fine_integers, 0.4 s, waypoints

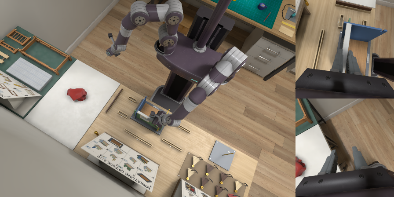R 170 -537 215, -17 -51 -85, -95 32 -1, 43. L 440 -51 167, 0 -56 -83, -100 1 0, 15. Base. Camera 785 0 1329, -37 -11 -92, -49 87 9
16964,-53696,21450,15452,-21562,4532,4312,43960,-5124,16692,18691,-18965,5780,1475,0,0,0

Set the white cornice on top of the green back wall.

16984,-53698,21416,15450,-21558,4524,4368,43896,-5107,16512,18699,-18975,5776,2975,0,-2,-2
